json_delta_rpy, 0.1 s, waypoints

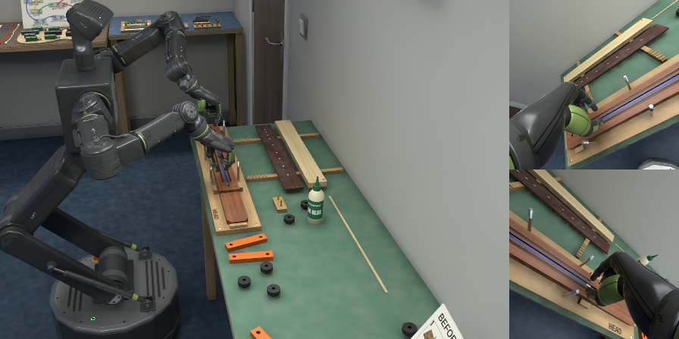R 417 -344 87, 1 -3 -100, 100 0 1, 7, tips 15 31 124, 16 62 125, 7 44 74, -10 40 66, -21 39 60. L 420 -56 112, 0 -8 -100, -100 2 0, 7, tips 15 -31 125, 15 -63 125, 6 -43 74, -10 -40 66, -22 -39 59. Base. Camera 217 -1841 916, 17 86 -48, 98 -20 0

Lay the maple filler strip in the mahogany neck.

{"right": {"position": {"x": 0.2, "y": 0.2, "z": 15.3}, "rotation": {"roll": -0.3, "pitch": 0.4, "yaw": 0.1}, "thumb": {"thumb_x": 0.0, "thumb_y": 0.1, "thumb_z": 0.0}, "index": {"index_x": -0.1, "index_y": 0.5, "index_z": 0.9}, "middle": {"middle_x": -0.1, "middle_y": 0.1, "middle_z": -0.4}, "ring": {"ring_x": -0.1, "ring_y": 0.0, "ring_z": -0.7}, "little": {"little_x": 0.4, "little_y": 0.0, "little_z": 0.2}}, "left": {"position": {"x": 0.2, "y": 0.4, "z": 20.0}, "rotation": {"roll": 0.1, "pitch": 0.0, "yaw": 0.0}, "thumb": {"thumb_x": 0.0, "thumb_y": -0.1, "thumb_z": 0.0}, "index": {"index_x": -0.1, "index_y": -0.6, "index_z": 0.0}, "middle": {"middle_x": -0.3, "middle_y": -0.2, "middle_z": -1.5}, "ring": {"ring_x": 0.0, "ring_y": 0.0, "ring_z": 0.1}, "little": {"little_x": 0.9, "little_y": -0.1, "little_z": -0.4}}, "base": {"forward": 0.0, "left": 0.4, "turn_left": 0.0}}
